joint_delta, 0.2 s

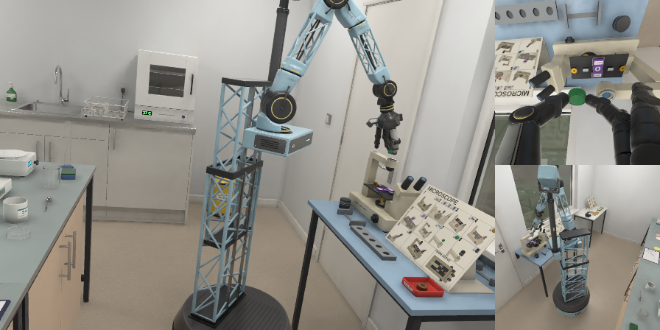R joints -35 14 -2 130 -4 17 -83, 532 302 372, 29 16 -94, -50 87 -1, 27, tips 0 -27 175, 30 104 173, 0 24 178, -30 91 178. Torso joints 714. Base. Camera 670 -1648 683, -39 89 -25, 90 43 13

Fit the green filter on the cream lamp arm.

R488531533455500514491485t500517494i500502499m500473489r500501499 B500500500
